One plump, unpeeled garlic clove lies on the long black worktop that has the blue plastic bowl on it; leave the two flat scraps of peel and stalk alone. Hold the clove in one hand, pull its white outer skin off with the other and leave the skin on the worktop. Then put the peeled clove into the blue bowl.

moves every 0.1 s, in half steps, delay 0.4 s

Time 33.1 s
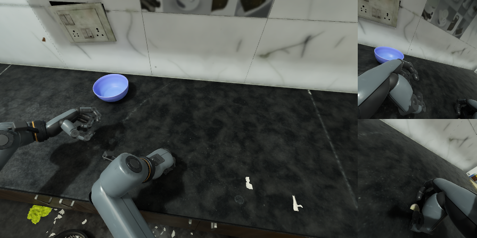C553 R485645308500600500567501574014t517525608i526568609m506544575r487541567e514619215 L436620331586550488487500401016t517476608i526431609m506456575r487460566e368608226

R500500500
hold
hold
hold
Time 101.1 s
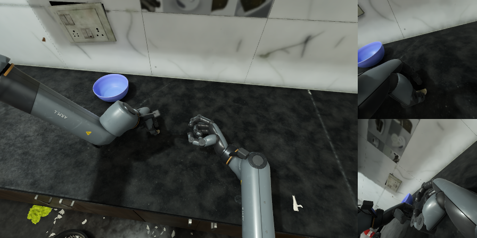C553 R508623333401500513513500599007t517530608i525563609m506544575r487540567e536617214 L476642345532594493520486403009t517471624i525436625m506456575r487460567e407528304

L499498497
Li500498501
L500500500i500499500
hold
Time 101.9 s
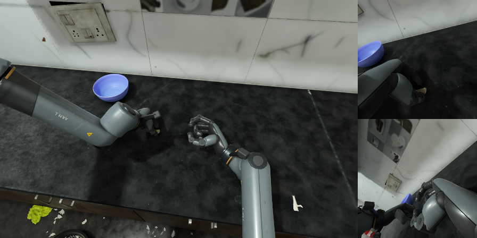C553 R508623333401500513513500599007t517530608i525563609m506544575r487540567e536618214 L476643345533594494520487403009t517471624i525436625m506456575r487460567e405530304

hold
hold
hold
Lt500495500i500504500
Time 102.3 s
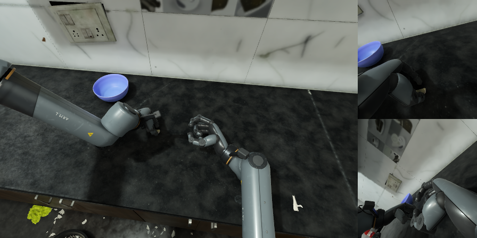C553 R508623333401500513513500599007t517530608i525563609m506544575r487540567e536617214 L477643345533594493520487403009t517471624i525436625m506456575r487460567e404531304

hold
Lt500495500i500504500
Lt500496500i500504500
Lt500496500i500504500
Lt500496500i500505500
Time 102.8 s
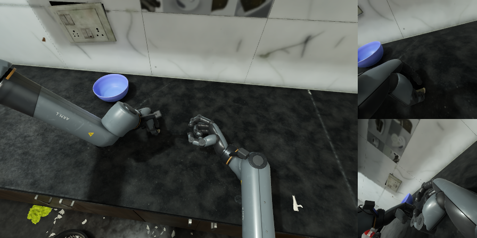C553 R508623333401500513513500599007t517530608i525563609m506544575r487540567e536617214 L477643345533594493520486403006t517469624i525437625m506456575r487460567e405531304

Lt500495500i500505500
Lt500495500i500505500
Lt501497499i500502499m500500499
Lt501496498i500503498m500500497r500500498
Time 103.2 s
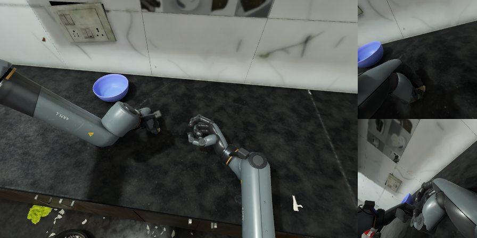C553 R508623333401500513513500599007t517530608i525563609m506544575r487540567e536617214 L477643345533594493520486403000t517464624i524442625m506456575r487460567e405531304

Lt501494498i500506498r500500497
Lm500500497r500500497
Lm500500497r500500497
hold
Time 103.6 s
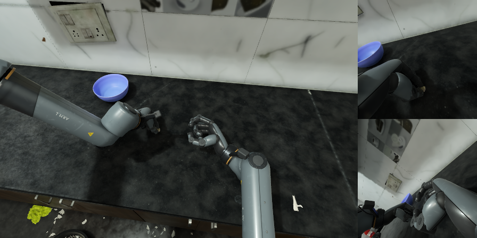C553 R508623333401500513513500599007t517530608i525563609m506544575r487540567e536617214 L477643345533594493520487403000t517462624i524445625m506456574r487460567e405531304

hold
hold
hold
hold
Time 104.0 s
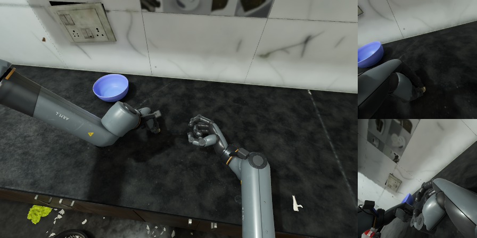C553 R508623333401500513513500599007t517530608i525563609m506544575r487540567e536617214 L477643345533594493520487403000t516461624i524446625m506456570r487460563e405531304

hold
hold
hold
hold
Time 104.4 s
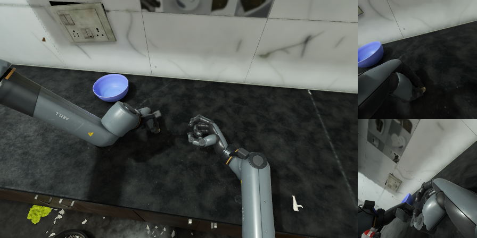C553 R508623333401500513513500599007t517530608i525563609m506544575r487540567e536617214 L477643345533594493520487403000t516461624i524446625m506456570r487460562e405531304

L500494500
L500488500e487504499
L500484500e480502498
L498484499e485500498
L500484500e485500498
L500488500e489500499
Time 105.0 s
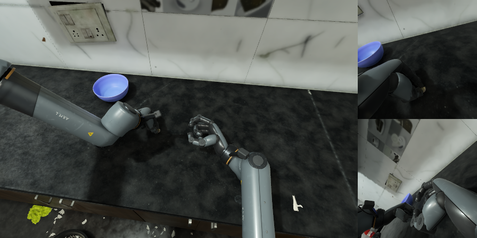C553 R508623333401500513513500599007t517530608i525563609m506544575r487540567e536617214 L477642345533594493520486403000t516461624i524447625m506456570r487460562e404531304

L499492502e494500499
hold
L500498500
hold
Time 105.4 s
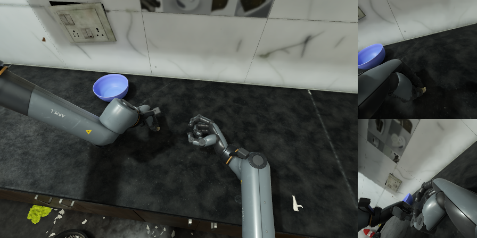C553 R508623333401500513513500599007t517530608i525563609m506544575r487540567e536617214 L477639345533594493519486403000t516460623i524447625m506456570r487460562e401531304

L501498498501500498500
R496500500 L499494497500500491500e476514498
R492502502497500501500 L497490496498502483500e447526493
R486502504496500500500 L495484497498502476500e427538487
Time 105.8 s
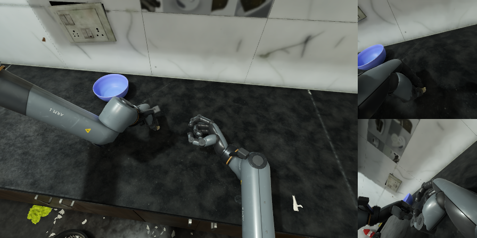C553 R508623333401500513513500599007t517530608i525563609m506544575r487540567e536617214 L477638345533594493520486403000t516460623i524447625m506456570r487460562e400531304

R482502504496500500500 L495480497498502471500e421546481
R482502504495500502500 L496478495497502469500
R485504503493500501500 L496480495497502469500e436542475
R485504503495500502500 L497484494497502469500e437552469
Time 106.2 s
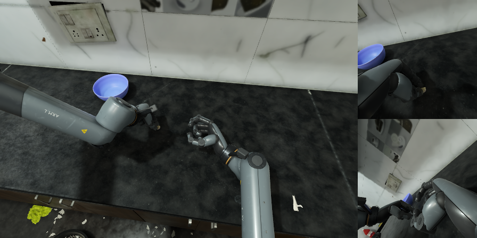C553 R507624333401500513513501599007t517530608i525563609m506544575r487540567e536617214 L477636345539592493518485403000t516460623i524447625m506456570r487460562e394534303

R484504505495500502500 L497486494495502468500e440562464
R484504505495500502500 L496488495495500468500e446566461
R484502505496500500500 L496490495497500469500e453570457
R484502505494500499500 L497494494498502467500e462570458
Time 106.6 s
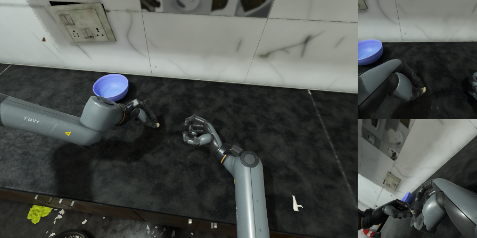C553 R504624334401500513513505599007t517530608i525563609m506544575r487540567e535617214 L477631344558581490513479403000t516460623i524447625m506456570r487460562e379543298

R485502503493500501500 L498496495498502467500e467576452
R485504503495500502500 L499498493497502469500
R482504504496500500500 L498500492497502469500e483584445
R484502505496500500500 L499502493495502468500
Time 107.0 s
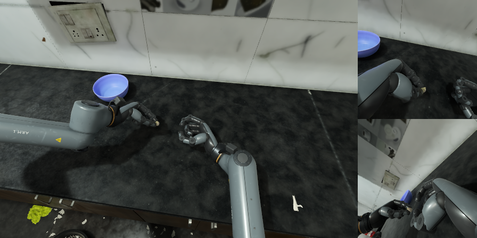C553 R500625335401500513513509599007t517530608i525563609m506544575r487540567e535617215 L477628342575565488507474404000t516460623i524447625m506456570r487460562e368556290

R484502505495500502500 L499504493496500466500
R484504505495500502500 L502504492498500467500
R485504503495502502500 L499506493497500469500
R485502503495502502500 L501506494497502469500
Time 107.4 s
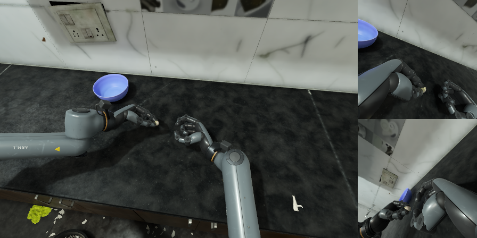C553 R496626336401500513513513598007t517530608i525563609m506544575r487540567e534617215 L478626341588545485498471404000t516460623i524447625m506456570r487460562e362572280

R485504503494500499500 L502506492497502469500
R489502503 L501504494498500476500
R495502502497500501500 L500502496499500486500
R496500500 L501500498499500493500
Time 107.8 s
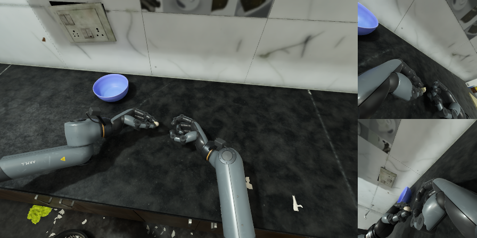C553 R493626337401500514513517598007t517530608i525563609m506544575r487540567e533618216 L478626339596522483490470405000t516460623i524447625m506456570r487460562e363587269

hold
R500500500
hold
hold
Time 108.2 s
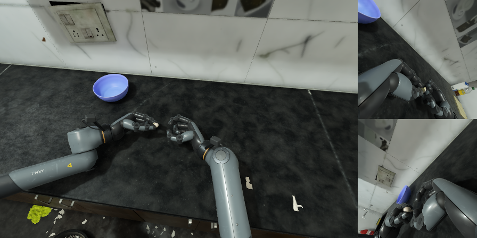C553 R491627337401500514513521597007t517530608i525563609m506544575r487540567e533618216 L478626338598505482484471406000t516460623i524447625m506456570r487460562e366596263

hold
R498498499500502496500t500502500i500499500
R496496500501506489500t501505499i500497499m500500499r500500499
R494494499502510488500t500502500i500499500m500500501r500501500
R494494499503512486500t500503499i500497499m500500499r500500499e505500482
R491494500503512483500t499498501i500500501m500500501r500500501e512498482
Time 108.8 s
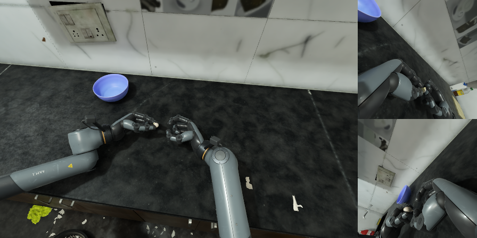C553 R490627337401500514513521597007t517530608i525563609m506544575r487540567e533618216 L478626338598504482484471406000t516460623i524447625m506456570r487460562e367596262

R489494499503514483500e498500483
R486494501502512485500e483504486
R480494503502510488500t500499500e479504493
R479500504502506492500e485502498
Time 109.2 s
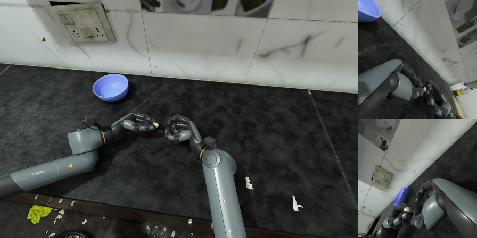C553 R489626337402509520521518596003t518533607i525561608m506544575r487541566e533618213 L478626338598504482484471406000t516460623i524447625m506456570r487460562e367596262

R481502505e494502503
R486502504e504500505
R492502502e510498503
R496502503e508498502
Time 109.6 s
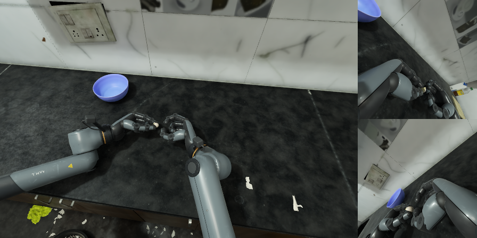C553 R486626338406519529531513594005t517531608i525561609m506544575r487540567e531618211 L478626338598504482484471406000t516460623i524447625m506456570r487460562e367596262

Re502500501
hold
hold
R498500499
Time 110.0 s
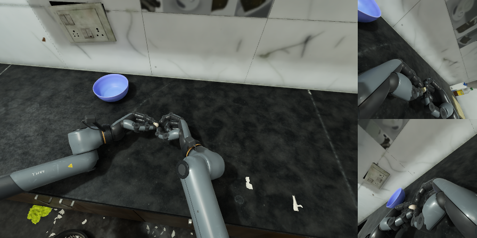C553 R483626339407520530532512594005t517531608i525561609m506544575r487540567e531618212 L478626338598504482484471406000t516460623i524447625m506456570r487460562e367596262

R496500500
hold
R498498499
Lt503495499m500500499r500499499
R500500500
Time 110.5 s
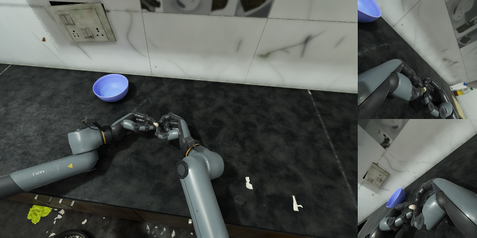C553 R483626339407520529532512594005t517531608i525561609m506544575r487540567e531618212 L478626338598504482484471406000t516460623i524447625m506456570r487460562e367596262

Rt500503500i500497500
Rt500505500i499495500
Rt500505500i499495500
Rt500504500i499495500
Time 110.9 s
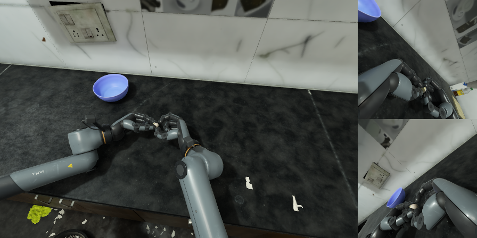C553 R482626339407520529532512594005t517531608i525561609m506544575r487540567e531618212 L478626338598504482484471406000t516460623i524447625m506456569r487459562e367596262

Rt501500499i500498499m500500499
Rt501502498i500496497m500500497r500500498
Rt501504497r500500497
Rm500500497r500500497 Lt501496499
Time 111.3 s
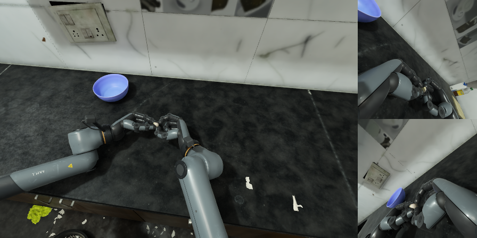C553 R482626339407520529532512594000t517535608i525557610m506544575r487540567e531618212 L478626338598504482484471406000t517460624i524446625m506456569r487459561e367596262

Rt501505498i500495498m500500497r500500497
Rm500500497r500500497
Rm500500497r500500497
hold
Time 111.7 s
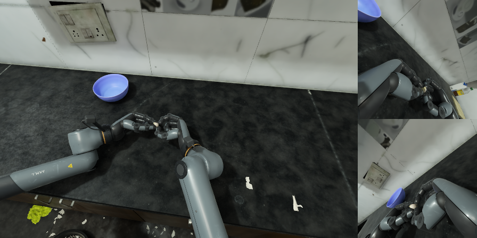C553 R482626339407520529532512594000t517534608i525556609m506544573r487540565e531618212 L478626338598504482484471406000t517460624i524447625m506456569r487459561e367596262

Rm500500497r500500497
hold
Rm500500497r500501497
hold
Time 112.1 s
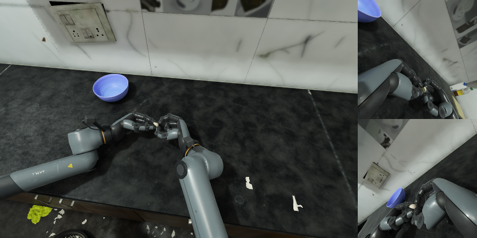C553 R482626339407520529532512594000t517534608i525556609m506544569r487540561e531618212 L478626338598504482484471406000t517460624i524447625m506456569r487459561e367596262

Rm500501498
Rm500501498r500501499 Lt501494498i499506498
Lt501490496i499510496m500500498r500500499
Lt502489496m500500497r500499497
Li499510496m500500497
Lm500500497r500499497
Lt503489496i499511495m500499498
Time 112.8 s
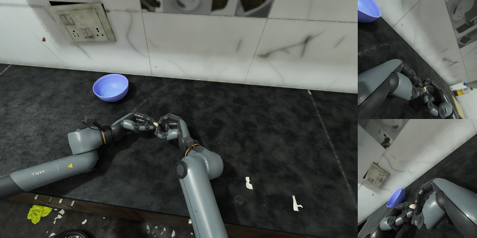C553 R482626339407520529532512594000t517534608i525556609m506545564r487542557e531618212 L478626338598504482484471406000t517460624i524447625m506456569r487459561e367596262

hold
Lt503488496i499512495
Lm500500499
R504498497 Lt503487496
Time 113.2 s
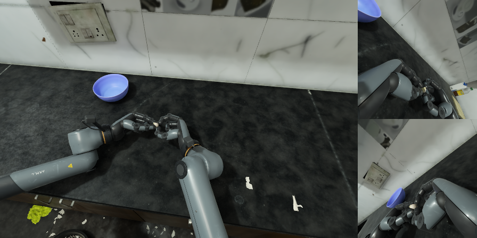C553 R482626339407520529532512594000t517534608i525556609m506545563r486542556e531618212 L478626338598504482484471406000t516459623i524448625m506456565r487458558e367596262

R526496490 Lt503487495i499513494
R548496483 Lt503487495
R536496488 Lt502491497i499508496m500500501
R514498496 Lt503490497i499509496r500500501
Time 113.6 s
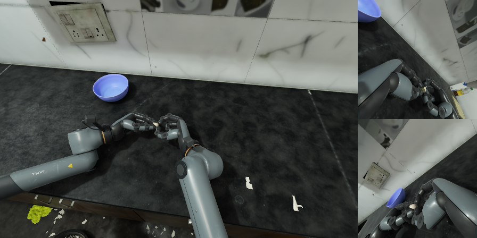C553 R482626339407520529532512594000t517534608i525556609m506545563r486542556e531618212 L478626338598504482484471406000t516459623i524448625m506455564r486458557e367596262

R500500500 Lt504489496i499510495m500500502
Li499512494
Lt505488495
Lt504495498i500503499m500501501
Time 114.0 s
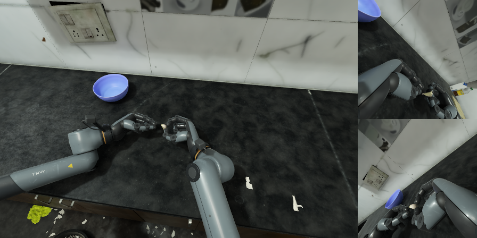C553 R490625336407520530532512594000t517534608i525556609m506545563r486542556e536617209 L478626338598504482484471406000t514455622i524451623m506455564r486458557e367596262

Lt500515504i502482505m500501503r500501502
Lt501536504i503461504m500500506r500501504
Lt499544502i504457501m500501507r500502507
Lt504540497i504463495m500500506r500501507
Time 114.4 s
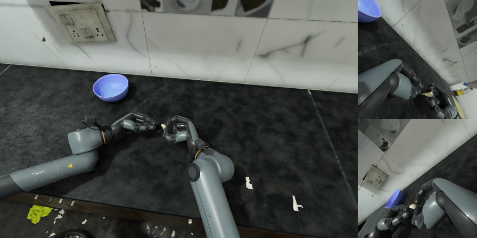C553 R489625336407520529532512594000t517534608i525556609m506545563r486542556e537617209 L478626338598504482484471406000t513455622i524451623m506455565r487457558e367596262

Lt503527496i502479496m500500504
Lr500500502
hold
hold
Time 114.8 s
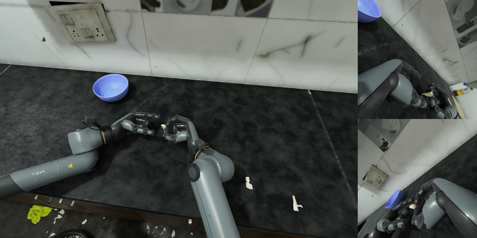C553 R489625336407520529532512594000t517534608i525556609m506545563r486542556e537617209 L478626338598504482484471406043t514493626i527410627m506457572r487459564e367596262

R501500498492502502500 L499500497t500489501i499510501
R500500496484502505500 L498500495t500484500i498515501
R497498494475500507500 L495498493501498498500t500484496i499514498
R497498494472500509500 L493498492502498497500t500486489i499512491
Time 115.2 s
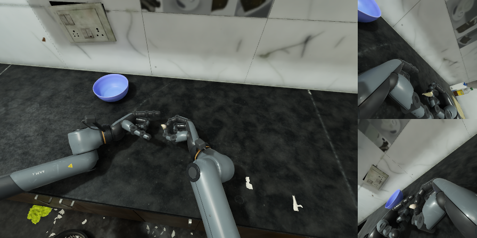C553 R489625336407520529532512594000t517534608i525556609m506545563r486542556e537617209 L478626338598504482484471406070t517512622i529395624m506456575r487460567e367596262

R498498492469502510500 L495498493t500487486i499513485
R498498492469502510500 L496500491501500498500t500489489i499511487
R495498493469500510500 L495498493501498498500t500490494i499510493
R495500493467500509500 L495498493502498497500t500497499i500501498
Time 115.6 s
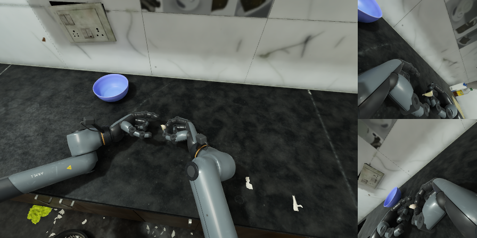C553 R489625335406520527532527591000t517534608i525556609m506545563r486542556e534618209 L477626337599503483485471405044t517495620i527412623m506456575r487460567e366597261

R498500492467500509500 L496500491t501495499i500505499m500500498r500500498
R498500492469500510500 L496500491503500499500t500497500i499504500m500500499r500501500
R497498494469500510500 L494500490503498499500m500500501r500500501
R495498493469500510500 L494500490502498497500i500500501m500500501r500500501
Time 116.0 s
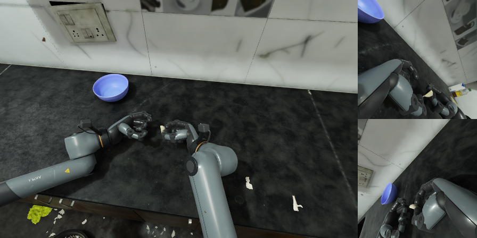C553 R488625334405519524530550581000t517534608i525556609m506545563r486542556e532618211 L476626336599501484485473405022t517480607i526427609m506456575r487460567e366598258

R496500491470500508500 L496498491t501497499i500505498m500500499r500499499
R498500492470500508500 L498500492501498498500t500501500i500501500m500499500r500499500
R498500492467500509500 L499500490502498497500t500499500i500503500m500499500r500500499
R495500493467500509500 L499500490t500501500i500498501m500500501r500500501
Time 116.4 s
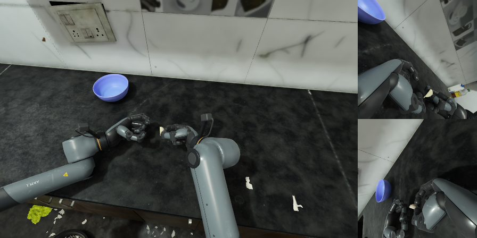C553 R488625332403516520526570566000t517534608i525556609m506545563r486542556e531618215 L475626333599500485486474404017t517477607i526431609m506456575r487460567e365599255

R495500493469500510500e521494523 L499500490501498498500
R498500492469500510500e536490522 L500500488502498497500
R499500490469500510500 L501500489
R498498492469500510500 L501500489501498498500
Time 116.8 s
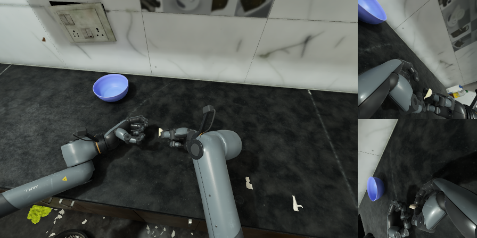C553 R487625330402514517521585548000t517534608i525556609m506545563r486542556e532618219 L475626331599498486486476404015t517476607i526433609m506456575r487459566e365601251

R495500493469500510500 L501500489502498497500
R495500493469500510500 L501502489
R496500491468500507500 L501500489503500499500
R498500492468500507500 L501500489503498499500
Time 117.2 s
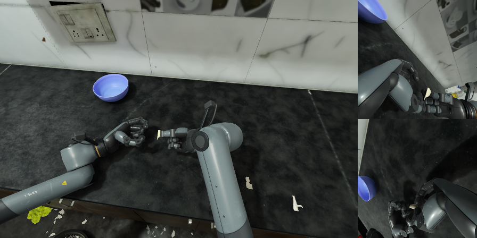C553 R486625328402510515513596526000t517534608i525556609m506545563r486542556e536617223 L475625329599497487487477404016t518476607i526431609m506456575r487459567e366603248

R498500492469500510500 L503500490502498497500
R496500491469500510500 L503500490
R496498491469500510500e513492518 L503502490501498498500
R498500492469500510500e527488517 L503500490502498497500
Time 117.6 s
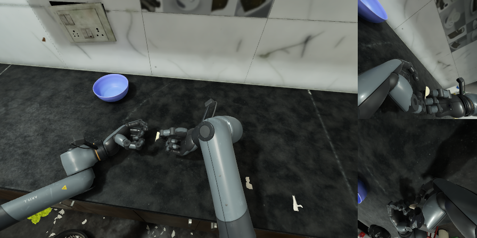C553 R485625326401507514507600502000t517534608i525556609m506545563r486542556e535616228 L475625327599496488488479403016t518476607i526431609m506456575r487459567e367604245

R498500495477500508500 L502500492
R499500497486500504500
L501500498
R498500499
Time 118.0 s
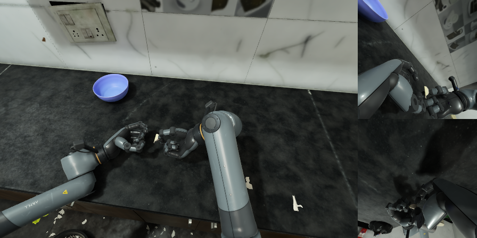C553 R484624324401502513499598478000t517534608i525556609m506545563r486542556e536615232 L476626325599494490489480403016t518476607i526431609m506456575r487459567e368606242

hold
hold
L503498499500500504500
L507496499501500507500
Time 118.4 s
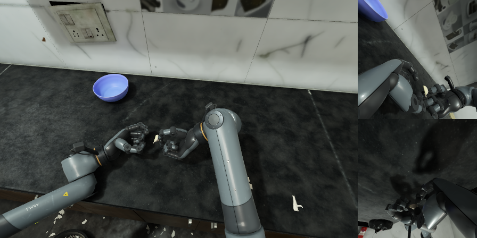C553 R484624324401500514496595470000t517534608i525556609m506545563r486542556e537614234 L476626324599493490489481403016t518476607i526431609m506456575r487459567e369607240

L512496500500500509500
L514496499498500512500
L514496499498500515500
L513496501499500513500
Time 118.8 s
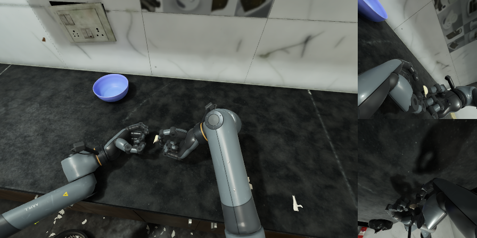C553 R484624323401500514496595470000t517534608i525556609m506545563r486542556e537614234 L476625324599495490489480403016t518476607i526431609m506456575r487459567e369607240

L512496500500502509500
L507498499499502506500
hold
hold
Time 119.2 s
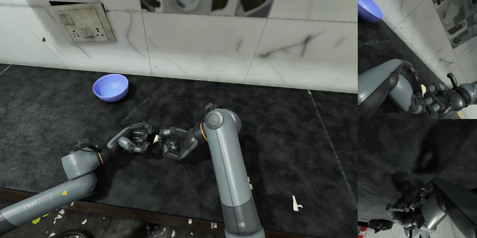C553 R484624323401500514496595470000t517534608i525556609m506545563r486542556e537614234 L479625324599504490491479403016t518476607i526431609m506456575r487459567e367605243

hold
L503500499
L504500500
L507502499
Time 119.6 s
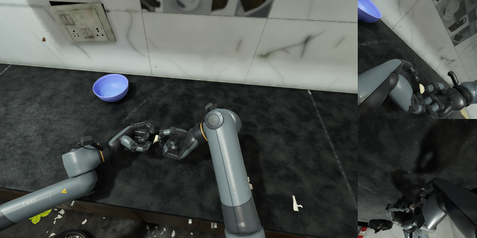C553 R484624323401500514496595470000t517534608i525556609m506545563r486542556e537614234 L481625324599508489491478403016t518476607i526431609m506456575r487459567e366604246

L507502499
hold
hold
Lt500500501
hold
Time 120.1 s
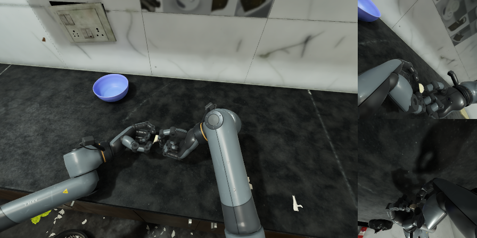C553 R484624323401500514496595470000t517534608i525556609m506545563r486542556e537614234 L482625324599508489491478403016t518476607i526431609m506456575r487459567e367604246

Lt500498500i500503500
Lt500495500i500505500
hold
Li500505500
